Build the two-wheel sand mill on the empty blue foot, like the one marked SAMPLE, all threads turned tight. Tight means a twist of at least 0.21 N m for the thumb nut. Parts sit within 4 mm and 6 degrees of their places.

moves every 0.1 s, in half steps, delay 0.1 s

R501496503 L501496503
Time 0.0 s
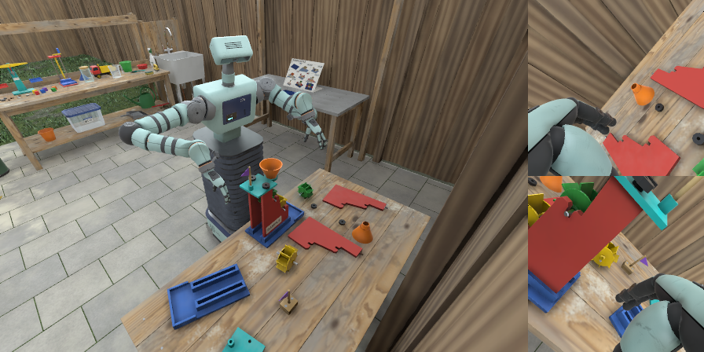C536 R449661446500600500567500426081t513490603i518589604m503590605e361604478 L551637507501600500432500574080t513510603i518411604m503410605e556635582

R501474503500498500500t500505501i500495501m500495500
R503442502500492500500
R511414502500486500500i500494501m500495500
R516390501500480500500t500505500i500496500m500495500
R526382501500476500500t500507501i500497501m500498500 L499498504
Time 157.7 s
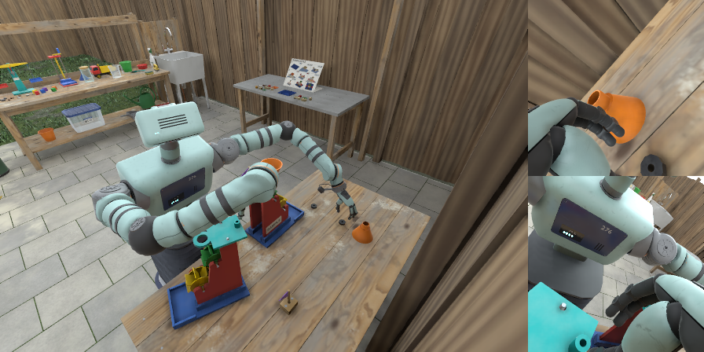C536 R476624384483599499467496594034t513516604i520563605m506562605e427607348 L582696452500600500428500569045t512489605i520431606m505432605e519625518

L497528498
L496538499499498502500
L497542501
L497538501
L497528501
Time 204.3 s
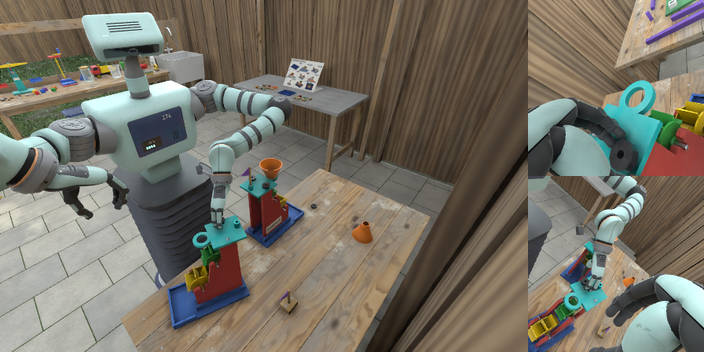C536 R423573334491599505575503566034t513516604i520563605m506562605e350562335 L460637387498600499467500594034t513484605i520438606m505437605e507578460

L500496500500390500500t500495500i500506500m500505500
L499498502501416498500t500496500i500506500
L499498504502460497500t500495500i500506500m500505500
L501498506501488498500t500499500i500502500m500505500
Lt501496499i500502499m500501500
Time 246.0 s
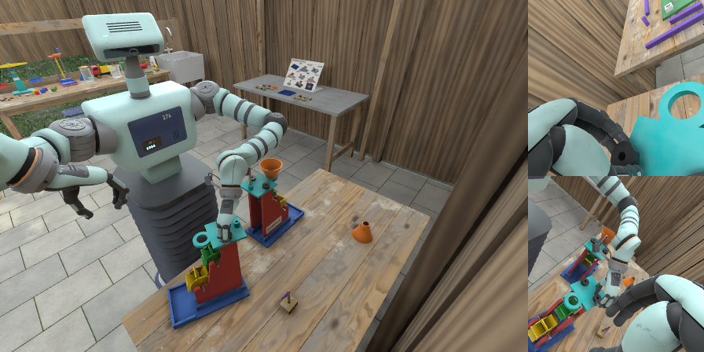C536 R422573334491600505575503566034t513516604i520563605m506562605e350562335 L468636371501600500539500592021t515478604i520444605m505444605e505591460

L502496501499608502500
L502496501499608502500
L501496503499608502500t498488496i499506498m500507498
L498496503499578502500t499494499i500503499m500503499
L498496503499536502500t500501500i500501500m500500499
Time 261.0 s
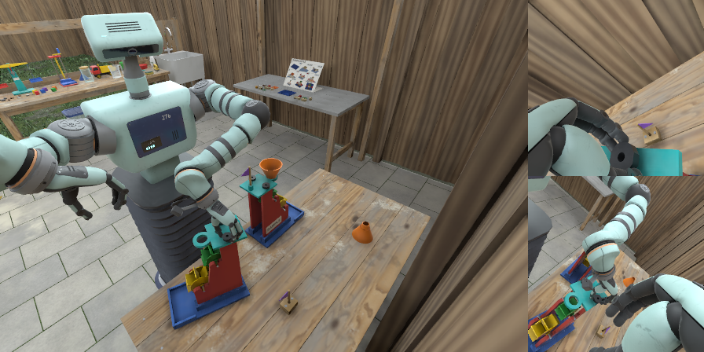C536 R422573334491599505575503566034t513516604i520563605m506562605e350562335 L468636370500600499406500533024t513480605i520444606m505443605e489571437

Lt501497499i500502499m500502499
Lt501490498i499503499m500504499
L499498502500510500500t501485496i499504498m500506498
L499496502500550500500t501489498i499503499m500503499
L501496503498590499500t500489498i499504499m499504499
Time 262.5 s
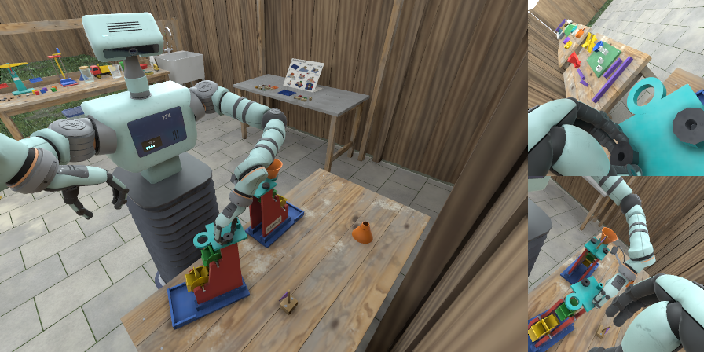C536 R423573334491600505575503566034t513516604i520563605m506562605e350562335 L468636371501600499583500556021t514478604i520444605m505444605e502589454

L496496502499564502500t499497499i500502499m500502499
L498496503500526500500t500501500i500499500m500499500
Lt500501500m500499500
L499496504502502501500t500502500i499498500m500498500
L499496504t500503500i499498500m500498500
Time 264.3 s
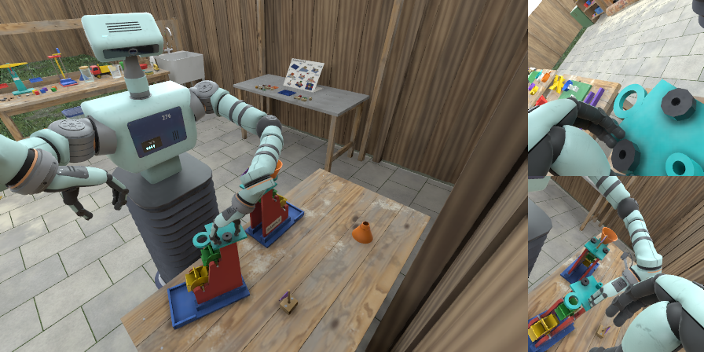C536 R423573334491599505575503566034t513516604i520563605m506562605e350562335 L468637371500600500580500559041t513487604i520434606m505434606e502589454

L499496504500392500500
L498496503499396502500
L496496502499400502500
L497496501499398502500
L497496501499392502500t500498500i500502500m500502500
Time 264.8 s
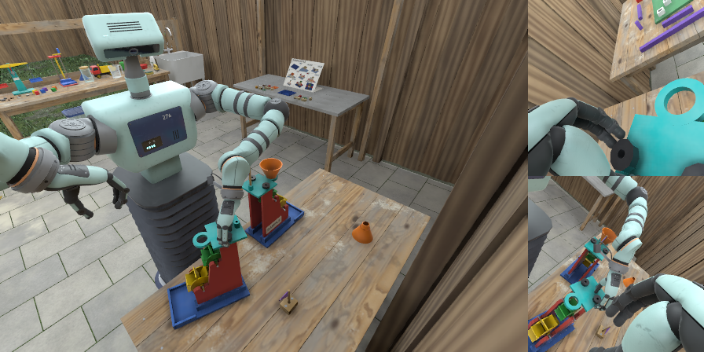C536 R422573334491599505575503566034t513516604i520563605m506562605e350562335 L468637371500600500484500599040t513487604i520434606m505434606e505577457

L499496502499390502500t500495500i500505500m500506500
L502496501500390500500t500495500e450474432
L502496501500390500500t500495500i500506500m500506500
L499496502501392498500t500496500i500506500m500506500
L498496503501426498500t500496500i500506500m500506500
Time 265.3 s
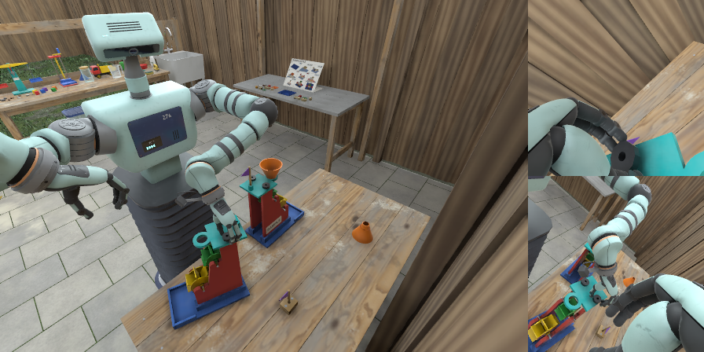C536 R423573334491599505575503566034t513516604i520563605m506562605e350562335 L468636371499600498411500546028t513482605i520441606m505442606e491570440

L499496504501468498500t500496500i500506500m500506500
L501498506t500496500i500506500m500501499
Lt500499500i500502500m500502499
Lt500493498i500502499m500504498
L498498503502502501500t501487497i499504498m500507498
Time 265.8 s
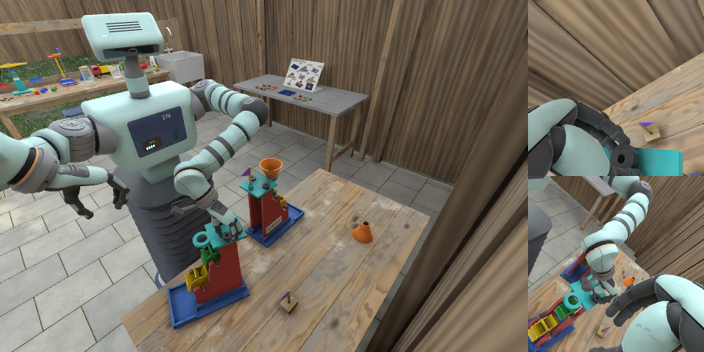C536 R423573334491600505575503566034t513516604i520563605m506562605e350562335 L468636371500600499406500534023t513481605i520446606m505444606e488569437

L499498502500536500500
L501498503498580499500i499505499m500507498
L501496506498602499500t500488497i500506498m500508497
L501496506500608500500t500487496i499507498e559530573
L502496504498610499500t499485496i499508498m500509497
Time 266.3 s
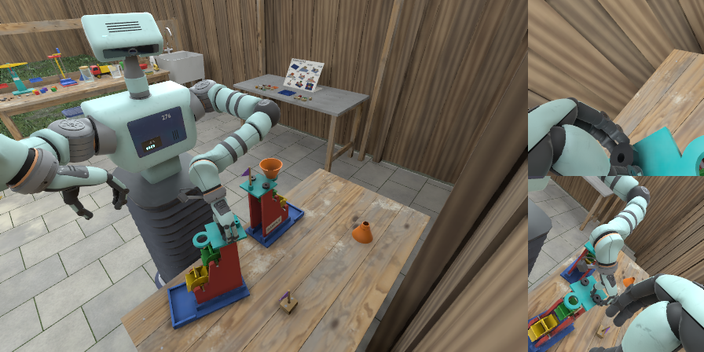C536 R423573334491600505575503566034t513516604i520563605m506562605e350562335 L468637371500600500450500586021t514479604i520446605m505445605e501575450

L501496503497610501500
L501498503499606502500
L502496501498602499500
L504496501498600499500
L504496501499602502500
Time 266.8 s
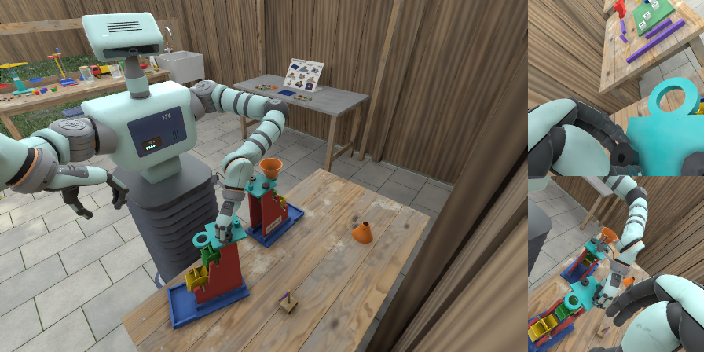C536 R422573334491600505575503566034t513516604i520563605m506562605e350562335 L468637371501600500554499584021t515479604i520446605m505445606e506580458

L501496503499606502500
L501496503499608502500
L499496502498586503500t499492498i500504499m500504498
L498496503499542502500t500501500i500501500m500501500
L499496504500512500500i500499500m500499500
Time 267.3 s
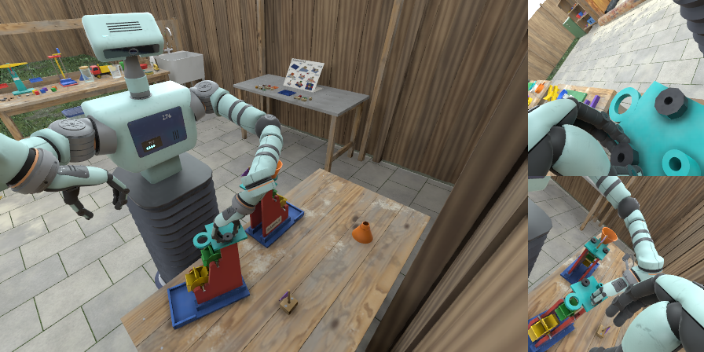C536 R423573334491599505575503566034t513516604i520563605m506562605e350562335 L468637371499600499595501531022t515479604i521445606m505444606e498589448

L501496506500504500500t500502500i499498500m500499500
Lt499502500i499498500m500498500
L501496503t500503500i500498500m500498500
Lt499508500i500490499m500491499
Lt499506500i500489499m500491499
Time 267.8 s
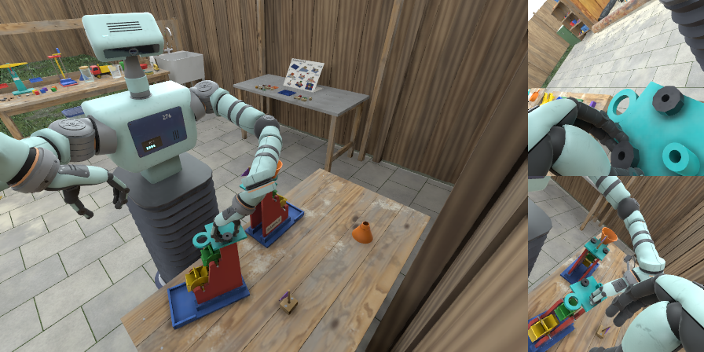C536 R423573334491599505575503566034t513516604i520563605m506562605e350562335 L468636371499600499596501529035t514485605i520438606m505437606e497588448

Lt498504500i500492499m500494499
Li500498500
L499496504500496500500i500501500
L499498504500458500500
L501498503500416500500i500501500
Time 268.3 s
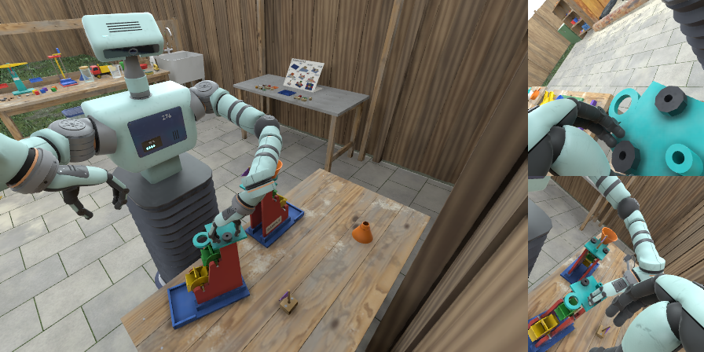C536 R422573334491600505575503566034t513516604i520563605m506562605e350562335 L468637371500600499591500542041t513488605i520433605m505434605e500588451

L502496504500396500500e541456550
L499496504500392500500
L497496505499398502500
L495496504499404504500e502472501
L496496502501400503500e494508488
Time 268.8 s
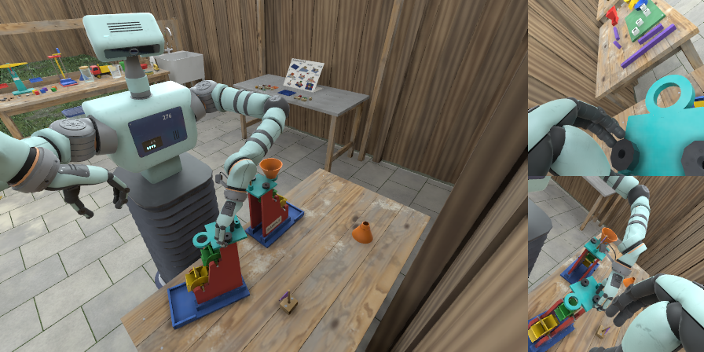C536 R422573334491600505575503566034t513516604i520563605m506562605e350562335 L468637371500600500518500598041t513488605i520434605m505434605e506575458

L500496500499394502500t500499500
L503496499497392501500t500495500i500505500m500505500
L502496501500390500500
L499496502503390499500t500495500i500505500m500505500
L499496502503390499500t500496500i500505500m500505500e429466424
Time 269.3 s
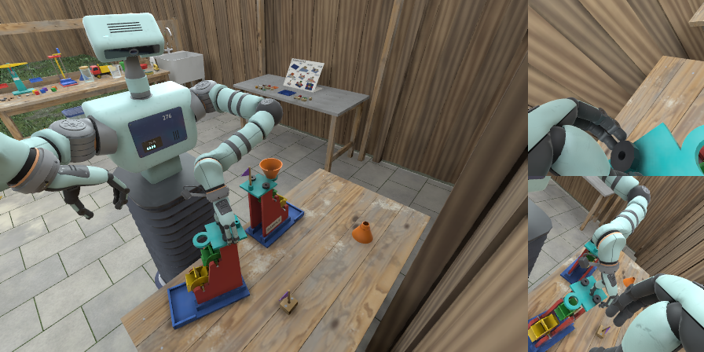C536 R423573334491599505575503566034t513516604i520563605m506562605e350562335 L468637371498600499425499567032t513483605i520439605m505438605e496573444

L499496502501416498500t500496500i500505500m500505500
L499496504501458498500t500496500i500505500m500505500
L501498506t500496500i500505500m500502500
L501498506501500498500t500498500i500505500m500499500
Li499500500m500501500
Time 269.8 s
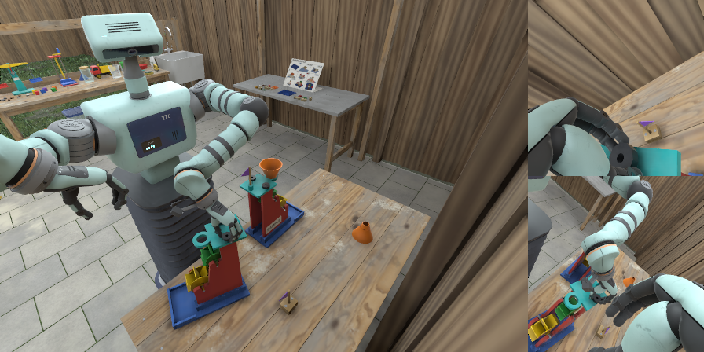C536 R423573334491599505575503566034t513516604i520563605m506562605e350562335 L468636371500600499406500534024t513480605i520445605m505442605e488568437

L499498502500500500500t500492498i499502499m500504499
L499498502500528500500t501487497i499504499m500507498
L501498503500572500500t500488497i500505499m500506498
L502498504498600499500
L501496506497608501500t500488497i499506498m500506498
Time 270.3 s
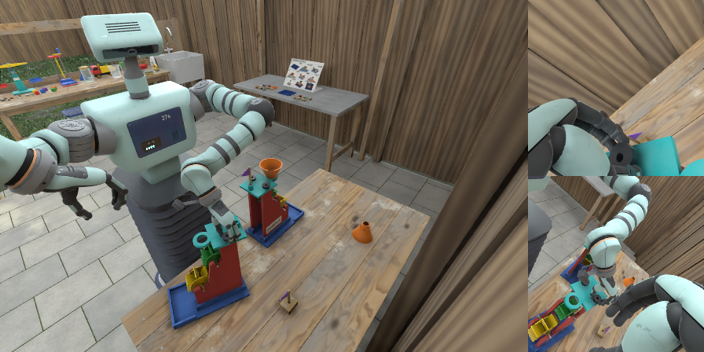C536 R422573334491600505575503566034t513516604i520563605m506562605e350562335 L468637370500600500430500572021t514478604i520445605m506443605e497574445

L501496506497610501500t500487496i499506498m500507497
L502498504498610499500t499486496e538514558
L502498501498608499500
L502496501498602499500
L504496501497600501500
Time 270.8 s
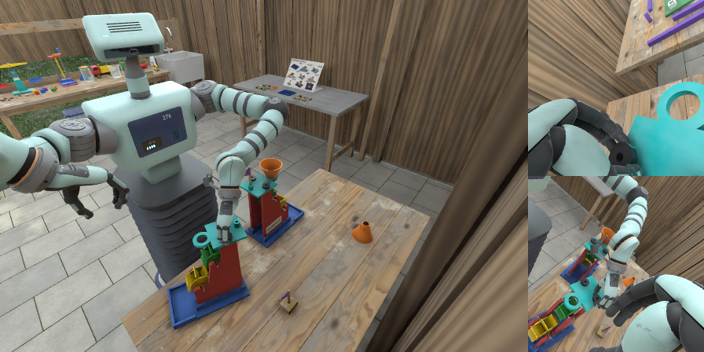C536 R422573334491600505575503566034t513516604i520563605m506562605e350562335 L467637371501600500524500597021t514478604i520445605m506443605e506577458

L504496501499602502500
L502496501499604502500
L499496502497608501500
L499494502496594502500t499492498i499504499m500504499
L499494502499552502500t500499500i500501500m500501500
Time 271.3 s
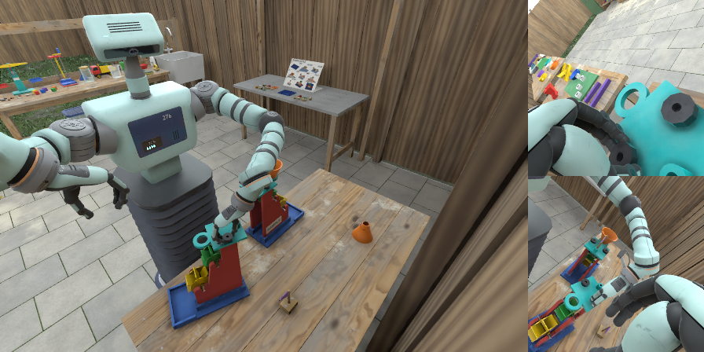C536 R423573334491599505575503566034t513516604i520563605m506562605e350562335 L468637371500600499593501537021t515478604i520445605m506443605e499588449

L498494503500516500500t500501500i500499500m500499500
L498494503500504500500t500501500i500498500m500498500
L499496504t499501500i500498500m500498500
Lt499502500i500497500m500497500
Lt499507500i500492500m500493500
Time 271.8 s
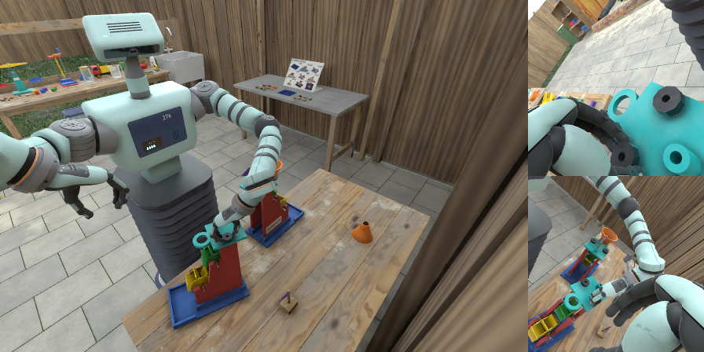C536 R423573334491600505575503566034t513516604i520563605m506562605e350562335 L468637371500600499596501529027t515481605i520441605m506440605e497588448

Lt498507500
Li500494500
hold
L499496504500498500500
L501496503500464500500
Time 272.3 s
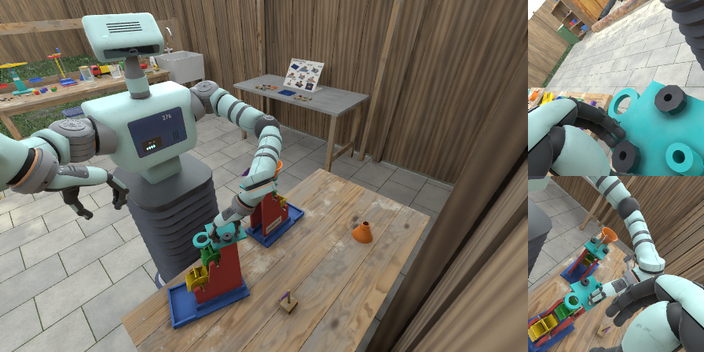C536 R423573334491600505575503566034t513516604i520563605m506562605e350562335 L468637371500600499595501530040t513487605i520434605m506434605e497588448

L501498503500420500500
L501498506500396500500
L499496504500392500500
L498496503499398502500
L495498504499404504500
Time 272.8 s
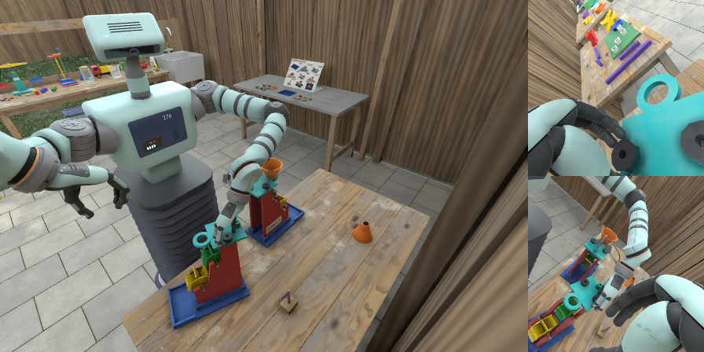C536 R423572334491600505575503566034t513516604i520563605m506562605e350562335 L468637371500600500528500596040t513487605i520434605m506434605e506577458

L496496502499402504500e494496488
L500496500499394502500
L502496501500390500500t500494500i500505500m500505500
L502496501500390500500
L499496502500390500500i500505500m500505500
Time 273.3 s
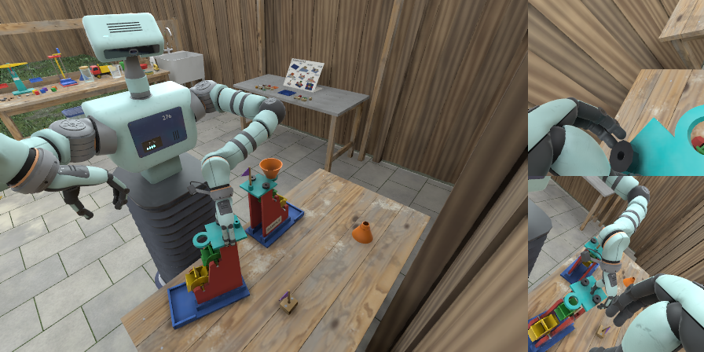C536 R423573334491599505575503566034t513516604i520563605m506562605e350562335 L468637371499600499442500582033t513484605i520438605m506438605e499574448

L499496502501390498500t500495500i500505500m500505500
L501496503501414498500t500496500i500505500m500505500
L499496504501456498500t500496500i500505500m500505500
L499498504503486499500t499500500i500505500m500505500
Li500505500m499500500
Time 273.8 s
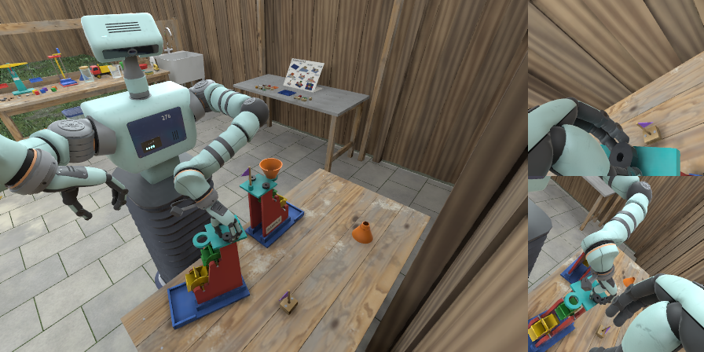C536 R422573334491599505575503566034t513516604i520563605m506562605e350562335 L468637371500600499406500534024t513480605i520444606m506443606e488569437

L499498504500500500500t500496499i499501499m499502499
Lt501488497i499502499m499504498
L499498502500524500500t502483496i499504499m500507498
L501498503500568500500t501488497i499504499m500505498
L502496504498598499500i499505499m500506498e565530567
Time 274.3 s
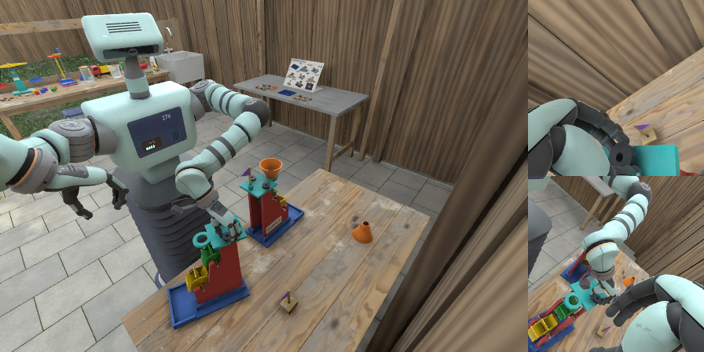C536 R422573334491600505575503566034t513516604i520563605m506562605e350562335 L467637370500600500416500555021t514478604i520445605m505443605e493572441

L503496507497608501500t500489497i499506498m500507497
L502496504498608499500t499487496
L501496503498608499500t499485496i499507498m500508497
L501496503500608500500
L502496501497604501500t498486496
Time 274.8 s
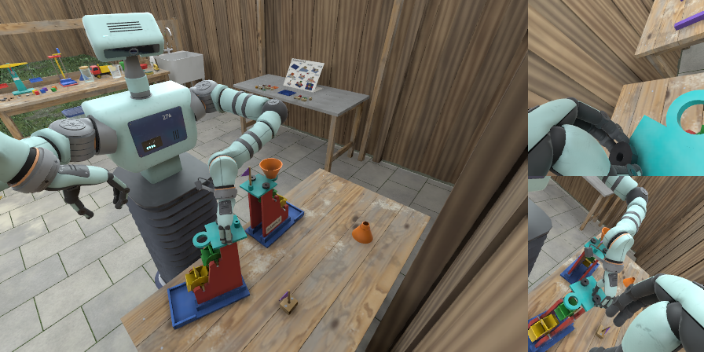C536 R422573334491600505575503566034t513516604i520563605m506562605e350562335 L467637371501600501513499599020t515478604i520445605m505444605e505577457

L504496501497600501500
L504496501497600501500
L502496501499604502500
L501496503499608502500
L499494502499596502500t498491498i500505499m500505499
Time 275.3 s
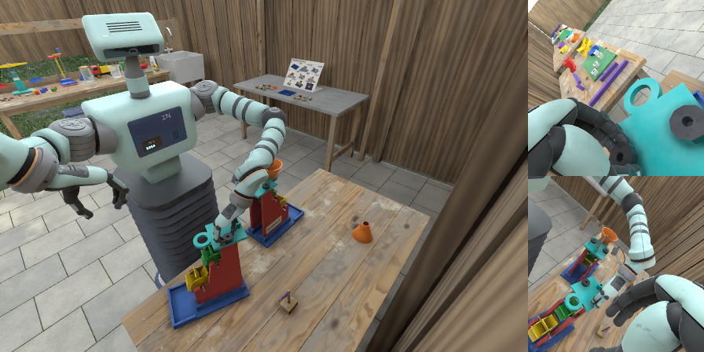C536 R423573334491600505575503566034t513516604i520563605m506562605e350562335 L468637371501600500585500553020t514478604i520445605m505443605e501587453

L497494501499556502500t500498500i500501500m500501500
L498494503499520502500t500501500i500499500m500499500
L499494504500506500500t500501500i499498500
L499496504t500501500i500498500m500498500
Lt500502500i500498500m500497500
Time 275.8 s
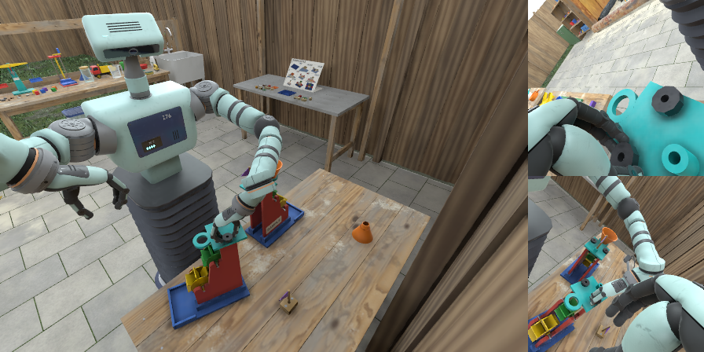C536 R423573334491600505575503566034t513516604i520563605m506562605e350562335 L468637371500600499596501529025t515480605i520442606m505441606e497588448

Lt499507500i500492500m500493500
Lt498508500i500491500
Lt498506500i500493500
hold
hold
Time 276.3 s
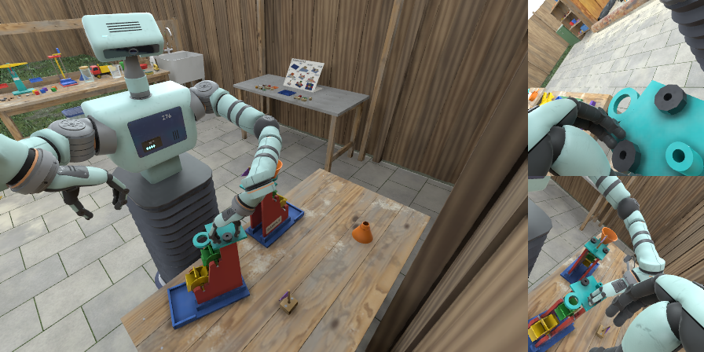C536 R423573334491599505575503566034t513516604i520563605m506562605e350562335 L468637371500600499596501529040t513487605i520434606m505435606e497588448

L499496504500472500500
L501498503500426500500
L502498504500398500500e545464555
L501496506499392502500
L497496505499396502500
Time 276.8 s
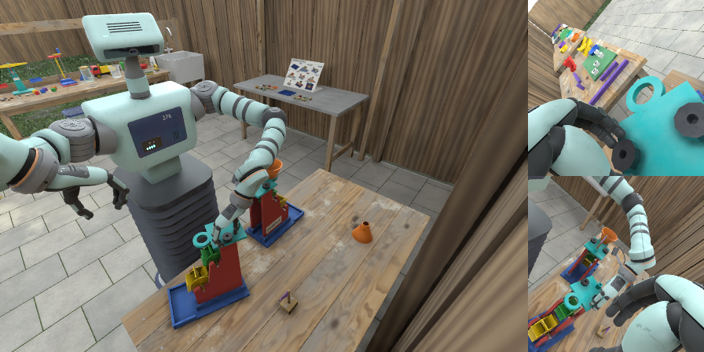C536 R423573334491599505575503566034t513516604i520563605m506562605e350562335 L468637371501600500556500583040t513488605i520434606m505435606e505580457

L495496504501404503500e502456501
L496496502501404503500e494500491
L500498500499396502500
L500496500499390502500t500494500i500505500m500505500
L502496501500390500500m500506500
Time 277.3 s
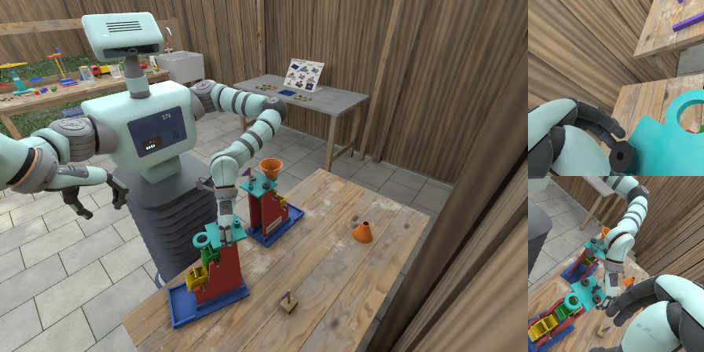C536 R423573334491599505575503566034t513516604i520563605m506562605e350562335 L468637371498600500454500589036t513485605i520436606m505437606e502575453

L501496503501390498500t500494500i500506500
L499496502501390498500t500495500i500506500m500506500
L499496502501406498500t500495500i500506500m500506500
L499496504501446498500t500495500i500506500m500506500
Lt500500499i500506500m500501500
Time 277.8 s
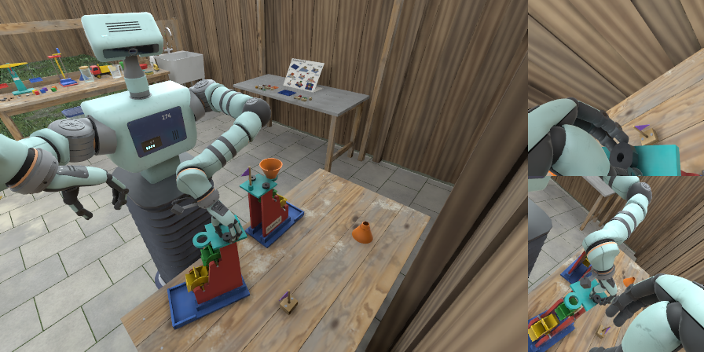C536 R422573333491599505575503566034t513516604i520563605m506562605e350562335 L468637371500600499406500535024t513480605i520444606m505443606e488569437

L501498506i500506500
Lt500496499i500502499m500504498
Lt501489498i499503499m500506498
L498498503500512500500t501485497i499504498m500507498
L498498503500546500500
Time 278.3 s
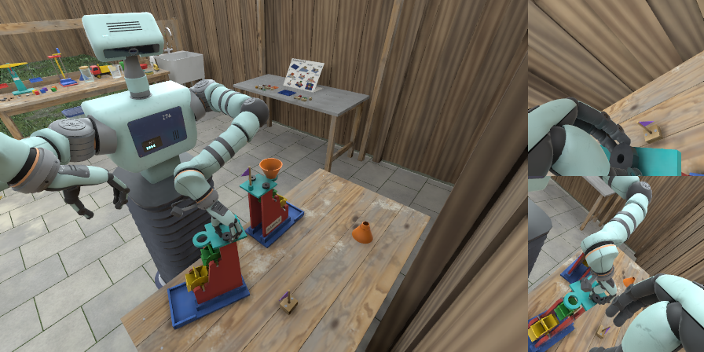C536 R423573334491600505575503566034t513516604i520563605m506562605e350562335 L468637371500600499407500537021t513479604i520446606m505444606e489570437

L499496504500574500500t500488497i499505498
L502496504498584499500t500487497i499506498m500508497e553526556
L502496504498588499500t500486496i499507498m500509497
L501496503498588499500t500484496i499508498
L501496503497586501500
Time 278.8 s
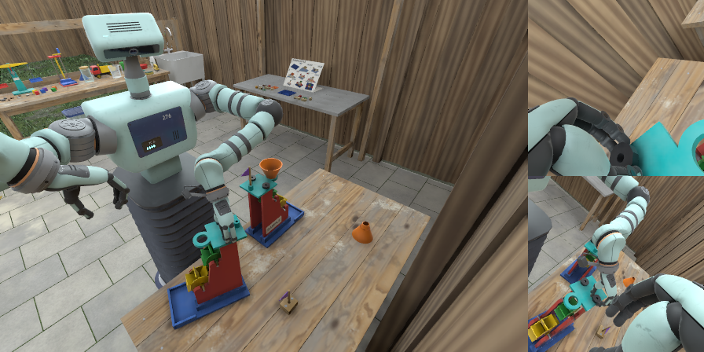C536 R423573334491600505575503566034t513516604i520563605m506562605e350562335 L468637371500600500459500591021t514479604i520446605m505444606e502576452

L501496503499586502500t499484496
L502496501497574501500t499490498i499504499m500505498
L502496501497542501500t500499500i500501500m500501500
Lt500501500i500499500m500499500
L501496503500504500500t500501500i500499500m500498500
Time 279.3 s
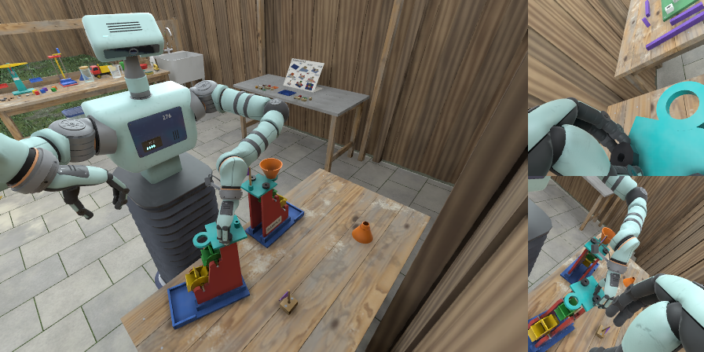C536 R423573334491600505575503566034t513516604i520563605m506562605e350562335 L468637371500600499509501600023t515480605i521445606m506443606e506578458

Lt499502500i500498500m500498500
Lt499502500i500497500m500497500
Lt499507499i500491499m500493499
Lt499508499i499491499m500492499
Lt499505500i499493500
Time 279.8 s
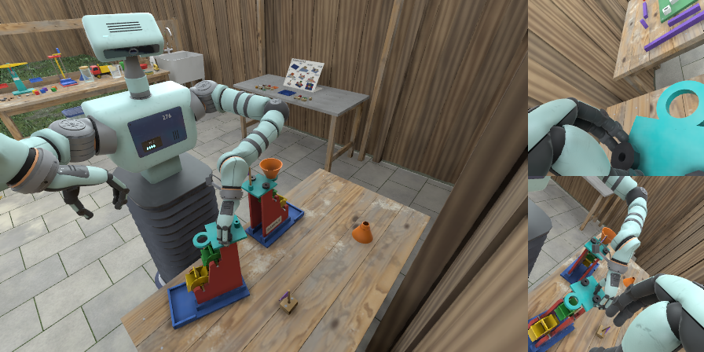C536 R423573334491599505575503566034t513516604i520563605m506562605e350562335 L468637371500600499511501599038t514487604i520436605m506435605e506578458

Lm500497500
hold
L499498504500474500500t499499500
L499498504502438501500
L501496503502418501500
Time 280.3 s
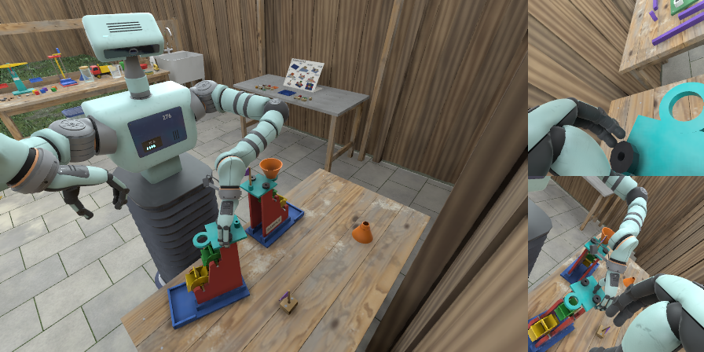C536 R423573334491599505575503566034t513516604i520563605m506562605e350562335 L468637371499600500480500598041t513487605i520434606m506434605e505577456

L499496502500414500500t500498500i500502500m500501500e470484452
L499496502500414500500t500495500i500505500m500505500
L501496503500412500500t500495500i500505500
L501498503500412500500t500495500i500506500m500505500
L499498504501414498500t500496500i500506500m500505500
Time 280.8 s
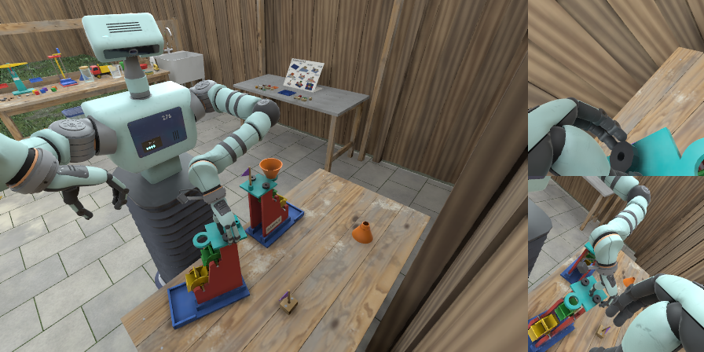C536 R422573334491599505575503566034t513516604i520563605m506562605e350562335 L468637371499600498419500559031t513483605i520439606m506438605e494573442

L498498506501438498500t500496500i500506500m500505500
L498498506501470498500t500496500i500506500m500505500
L498498506t500495500i500501500m500501500
L498498506500500500500t501492498i499505498m500504498
Lt502482495i498510497m499509497
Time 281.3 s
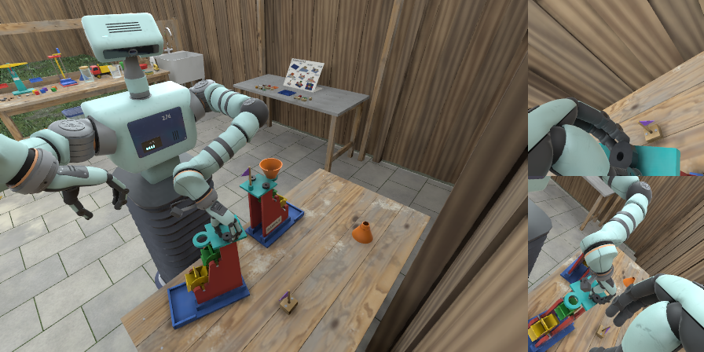C536 R423573334491599505575503566034t513516604i520563605m506562605e350562335 L467637371500600499406500533023t513479605i520444605m506442605e488570437

L499498504t503474490i498515495m499514494
Lt503474490i498515495
Lt503473490i498516495m500514495
Lt501478492i498513496m500512496
Lt500482494i498511497m500510497
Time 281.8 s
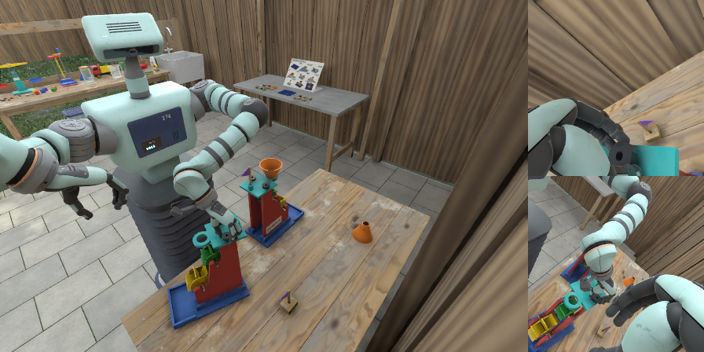C536 R422573334491599505575503566034t513516604i520563605m506562605e350562335 L467637371500600499406500533021t514478604i520445605m506443605e488570437

Lt500481494i498511497
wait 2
Lt500487497i499507498m499507498
Lt500497500i500502500m500502500
Lt500501500i500499500m500499500
Lt500501500i500498500m500498500
Lt500501500i500498500m500498500
Lt500502500i500498500m500498500
Lt500506500i499493500m500493500
Lt500507499i499490499m500490499
Li499492499m500490499
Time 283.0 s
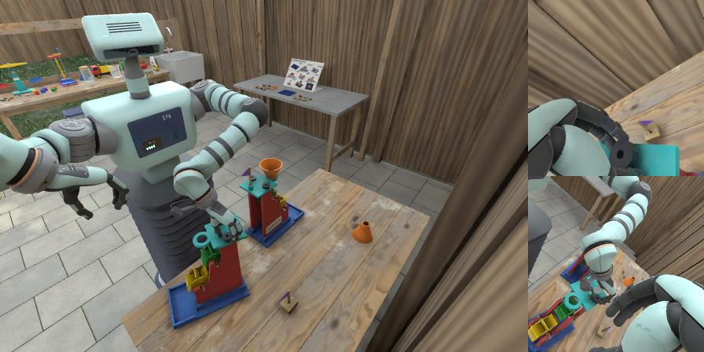C536 R423573334491600505575503566034t513516604i520563605m506562605e350562335 L467637371500600499406500534033t513483605i520438606m506438605e488570437

Lt499503500i500497500m500495500
Lm500501500
L501496506i500501500
L502496508t500495500i500504500m500503500
Li500505500m500505501
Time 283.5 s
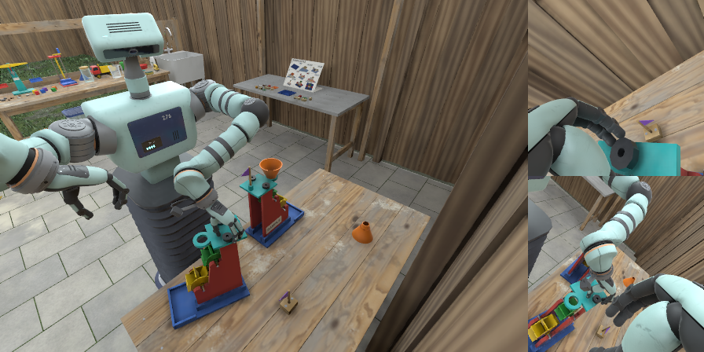C536 R423573334491600505575503566034t513516604i520563605m506562605e350562335 L468637372500600499406500534041t513487605i520434605m506433605e489569437

Lt500495500i500505500
Lt500496500i500506500m500505500
Lt500496500i500506500m500506500
Lt500496500i500506500m500506500
Lt500496500i500500499m500505500
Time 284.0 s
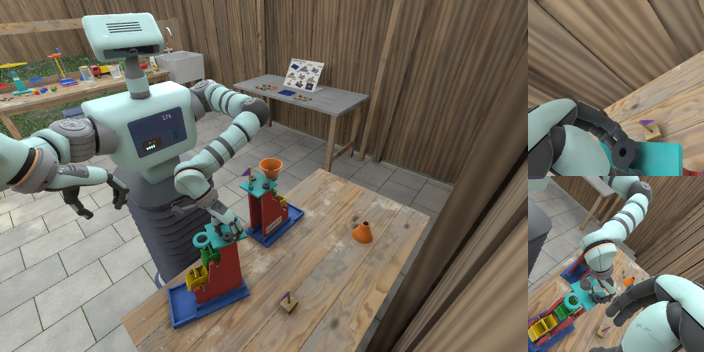C536 R423573334491599505575503566034t513516604i520563605m506562605e350562335 L468637372500600499406500533026t513480605i520442606m506442606e489569437

Lt500496500m500506500
Lt499500500i500499500m500506500
Lt500498499i500502500m500502499
Lt501487496i499508499m499506497
Lt502476492i499513497m499511495
Lt503473490i498514496m499513494
